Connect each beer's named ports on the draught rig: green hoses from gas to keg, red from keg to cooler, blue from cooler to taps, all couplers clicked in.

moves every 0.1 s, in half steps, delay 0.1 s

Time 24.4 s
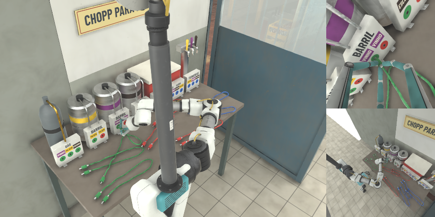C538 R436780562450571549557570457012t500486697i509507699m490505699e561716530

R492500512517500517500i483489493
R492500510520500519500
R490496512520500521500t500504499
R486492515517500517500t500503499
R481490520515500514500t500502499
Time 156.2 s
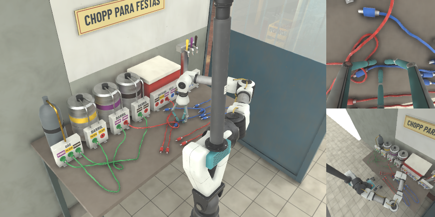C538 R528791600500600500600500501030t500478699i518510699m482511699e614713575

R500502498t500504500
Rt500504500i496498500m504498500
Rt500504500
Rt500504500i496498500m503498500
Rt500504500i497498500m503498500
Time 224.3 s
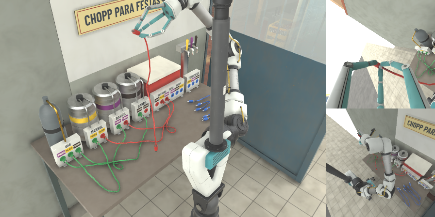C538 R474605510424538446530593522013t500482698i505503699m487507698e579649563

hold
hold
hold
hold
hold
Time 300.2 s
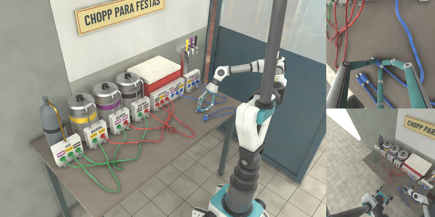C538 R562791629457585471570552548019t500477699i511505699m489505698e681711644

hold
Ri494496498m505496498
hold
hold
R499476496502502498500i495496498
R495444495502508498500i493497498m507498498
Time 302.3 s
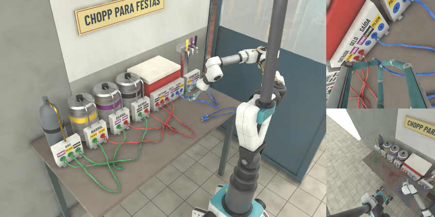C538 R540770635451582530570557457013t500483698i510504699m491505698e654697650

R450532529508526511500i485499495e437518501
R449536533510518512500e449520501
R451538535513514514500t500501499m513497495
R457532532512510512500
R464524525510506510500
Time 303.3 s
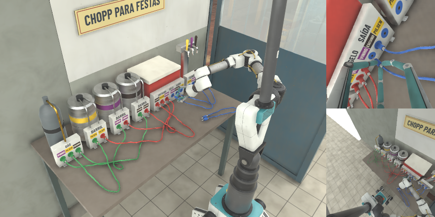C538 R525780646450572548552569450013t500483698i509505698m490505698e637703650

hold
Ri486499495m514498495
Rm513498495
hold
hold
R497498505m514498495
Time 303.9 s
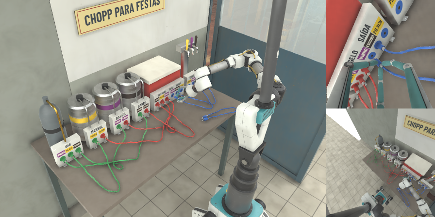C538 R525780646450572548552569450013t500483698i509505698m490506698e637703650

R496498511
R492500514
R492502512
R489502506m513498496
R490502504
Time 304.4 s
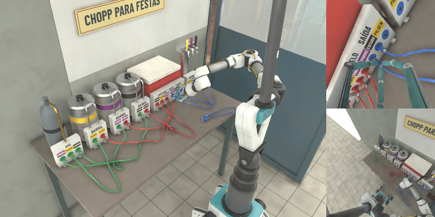C538 R524780649450572548552569450013t500483698i509505699m490506698e637704650

R490500504
R491498506500502500500m514498495
R489496506496506503500
R487494504492510503500m513498496
Rt500503498i489493495m510493496
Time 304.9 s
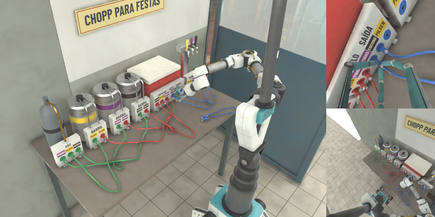C538 R522781650451572548551569449014t500483698i509507699m491507698e636704650

R492494503
Ri489492496
hold
Ri489494496
hold
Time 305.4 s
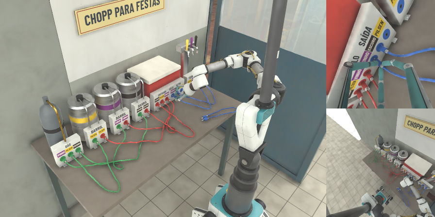C538 R521780650452574548549568445012t500485697i510506698m491507698e635704650

R495496505505500505500t500504499i484491493m515491494
R491498506513500514500t500505499i482491493m516490494e506506501
R489498508520500521500
R488498510522500525500i482491493m517490493
R488496512522500523500m516491493
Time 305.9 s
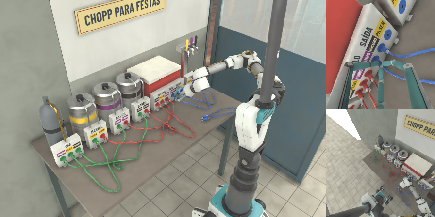C538 R521780651447567552544574449010t500488696i509506698m491507698e635705650

R486494515520500521500
R481492520517502515500t500501500
R477488522t500502499i484488493m515488494
R477488522507502507500
R479490520m515488494
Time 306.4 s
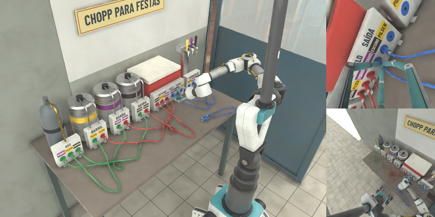C538 R520780652441557558537582457010t500491695i510509698m492509697e636709650

Rt500502500i481486493m516486494
hold
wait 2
R495494507
R506500497
R510502490500500500500t500497501i488490496m510490497e510498500
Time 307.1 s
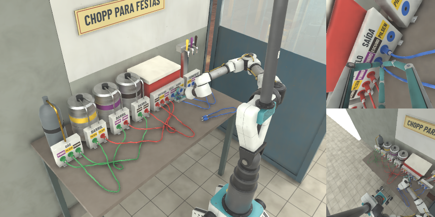C538 R520780652441556558536583457009t500492695i510508698m492509698e636709650

R510500488495500495500t500491503i501499499m498498500
R507496491488500488500t500488503i509506501m490506501
R505494493482500481500t500489503i511508501m489508501
R500492498480500477500t500494501m490506501
R498488500478500477500i503502500m496502500
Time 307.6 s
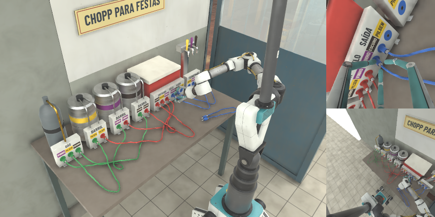C538 R521780650445564554541577452031t500477700i519511699m481511699e636707650

R503464493483500483500m499500500
R512440486490498490500m501500500e516460501
R523424480495488495500e543458503
R536428473495476495500e565460501
R550442471494460491500
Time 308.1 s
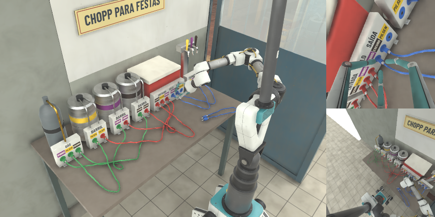C538 R523772648450573547550568446034t500476699i520512699m480512699e637700650

R563456465494446487500
R578472458493432485500
R589486450496422487500
R594494445496418489500
R596500443499414492500
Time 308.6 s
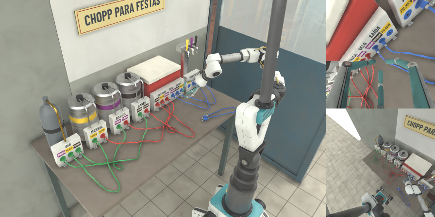C538 R538766639443580521574560470034t500476699i520512699m480512699e660697649

R595502441501414492500
R594504443501414494500
R588502444503418493500
R582506447503424493500
R575518451503434493500
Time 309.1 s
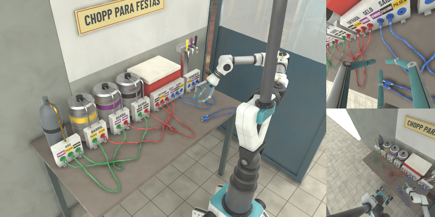C538 R557767625446583488581556517034t500476699i520512699m480512699e683703643

R569534454503442493500e540510483
R562552457503454495500
R554564462503462495500
R545564468502472498500
R534556474502480498500
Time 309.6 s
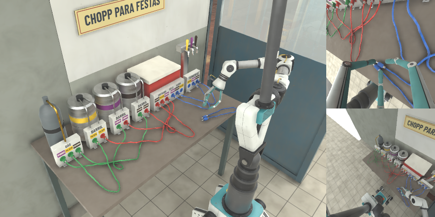C538 R571776616456585472572552546034t500476699i520512699m480512699e691706640

R521538482502488498500
hold
hold
hold
R500498498500500500500
hold
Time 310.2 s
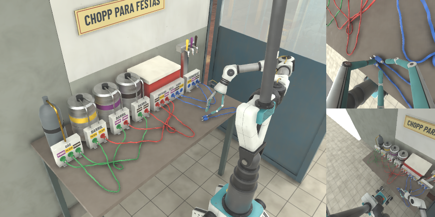C538 R574782613459586469569551551034t500476699i520512699m480512699e692707639

hold
R493504495498500502500t500501500i499499500m501499500
R486512492495500507500t500506498i493496498m507496498
R482518491493500509500t500501500i499500500m501499500
R482522491493500509500t500504499i495497499m505497499
R485528493495500507500t500498501i502501501m498501501
R488536492497500505500t500499501i502501501m498501501
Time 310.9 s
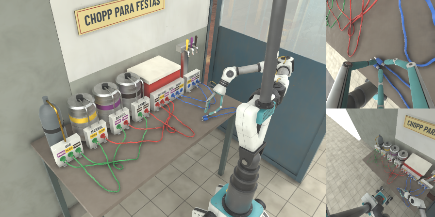C538 R572784612456583467567556550026t500480699i517510698m484510698e692709639

R493536495
R497532494t500502500i498499500m501499500
R499520496t500505500i496498500m504498500
R501512494t500505500i496498500m504498500
Rt500501500i496500501m503500501
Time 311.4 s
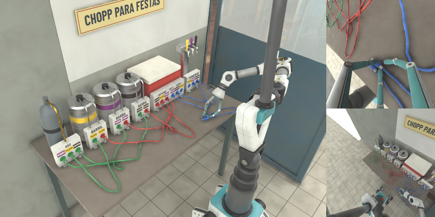C538 R570790612454582465565558549024t500481700i516508699m484508699e690711640

R503508491i496499501m499502501
Rt500501499i496499500
R503506491t500501500i495499500
R503506491i495498500
Rt500500501
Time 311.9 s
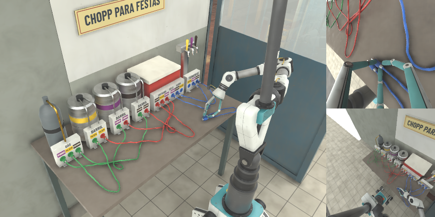C538 R571791611453581465565558549019t500480699i510505699m486506698e691711640

Rt500501500i499500500m499502501
Rt500506498i494497498m505499499
Rt500510497i491495496m508497498
hold
hold
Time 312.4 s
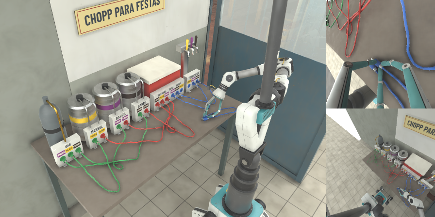C538 R571791611453581465565558549016t500480699i508504699m487506698e691711640

Rt500508498
hold
hold
hold
hold
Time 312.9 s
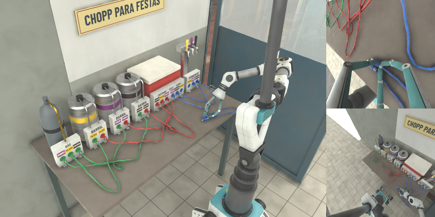C538 R571791611453581465565558549015t500480699i507504699m487506698e691711640

hold
hold
hold
hold
hold
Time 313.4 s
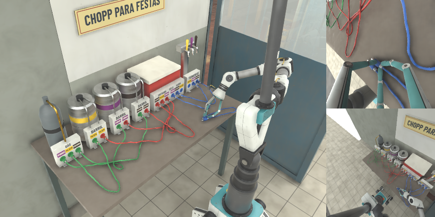C538 R571791611453581465565558549015t500480699i507504699m487506698e691711640

hold
hold
hold
hold
hold
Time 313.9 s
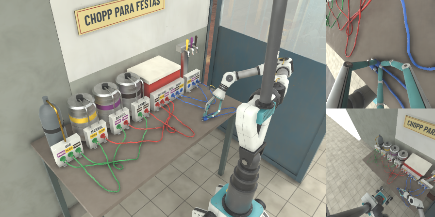C538 R571791611453581465565558549015t500481699i507504699m487506698e691711640

hold
hold
R500478500502504498500
R501450506502508498500
R499426520502522500500
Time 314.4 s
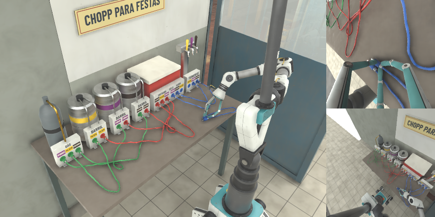C538 R571790611453581465565558548014t500482699i507503699m488506698e691711639

R498416535500536500500t500504499i490496496m509496497
R497412551500550500500t500505499i489495496m510496497
R495412564500560500500t500506498i488494495m511495496
R494420572500566500500m512495496
R493434576500568502500i488495495
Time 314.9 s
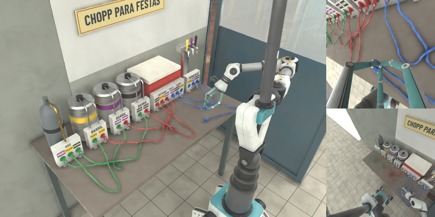C538 R570775620446582478576558530010t500486698i507502699m488506699e697707636

R492460581500568502500i488496495m512494496
R489480587501568504500t500504499e504488497
R487498590501568504500
R487510591501570504500
R487518590501568504500i487497495
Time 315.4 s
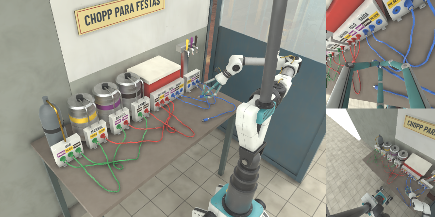C538 R568766639441581505580559493009t500487697i507501699m488506699e699705635

R487518590503566504500
R486516582503560504500
R488514573503554504500
R485516566503544504500i487497495m512493495
R480520560505536505500e457496520
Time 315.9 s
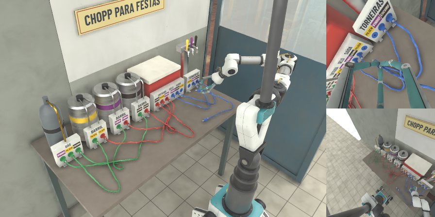C538 R566770659447579531568561459009t500487697i506502699m488506699e692704639

R473526555507526505500i487498495
R470530552507520507500
R468534550507514507500
R468534548508512509500m513494495
R471530542507508507500
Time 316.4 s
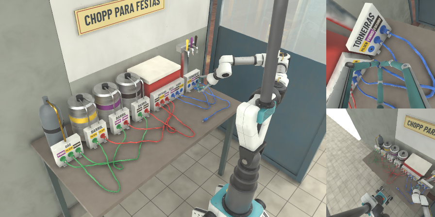C538 R561775672451576544556565449009t500487697i506502698m487506699e684704643

R477524530507506505500
R485514519505504503500
hold
hold
Ri487498495
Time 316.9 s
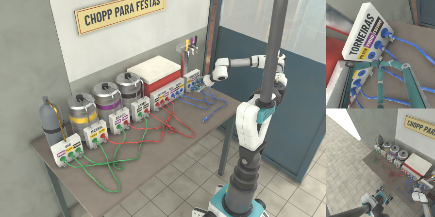C538 R557780679451572548552569449009t500487697i506502698m488506699e679706645

hold
Ri487499495
hold
hold
R503496504
R504494510
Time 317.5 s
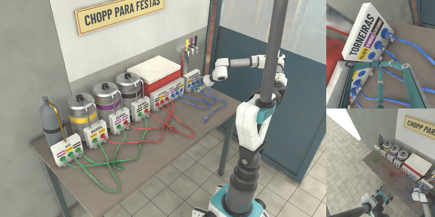C538 R557780679451572549552569450009t500487697i506502698m487506699e679706645

R507492515t500503499
R505492515m513494495
R500496512
R495498507t500503500
R491502506
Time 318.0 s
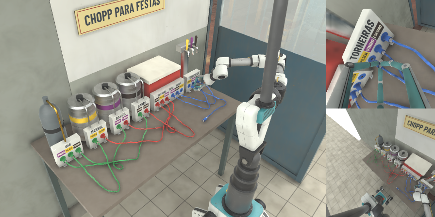C538 R557779682451572549552569450009t500487697i506502698m487506699e680706645

R490502504
R490500504e490498504
R490500504500500502500e492494503
R492498501497504507500
R494500499496510511500m513494495
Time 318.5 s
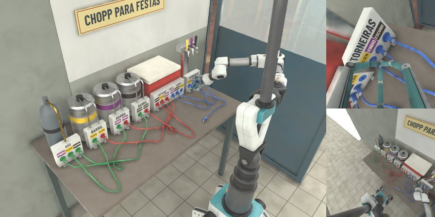C538 R555780683450572549551569449009t500487698i506503699m487506699e678706645

R493500497492514514500
R491502497493516515500t500502499i486498495
R489500498493516515500
R489500498493516515500
R491500497494512511500i487497495
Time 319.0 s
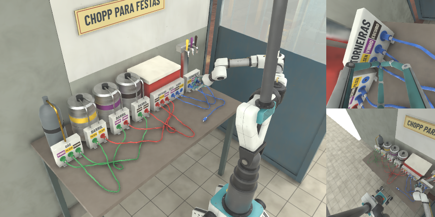C538 R554780683449570550539571442009t500489697i506504699m488508699e678706645

Rt499500500
hold
hold
Rm512491494
hold
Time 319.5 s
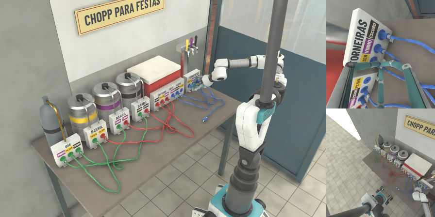C538 R554781683448569550534571438010t500489697i506504699m488508699e678707645

R494496503505500503500t500504499i481494493m519488492
R493496507510500510500t500505499i480494492m520488492
R492496510515500516500
R488496512518500519500m518488492
R488494510517500517500
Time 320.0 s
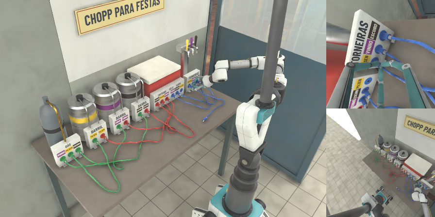C538 R554780684445564553531575442009t500490697i506504698m488508698e679708645

R484492513515500516500
R481490518512500512500
R477490520t500505498i483488492m517487494
R477488522t500506498i482486492m518486494
Rt500505498
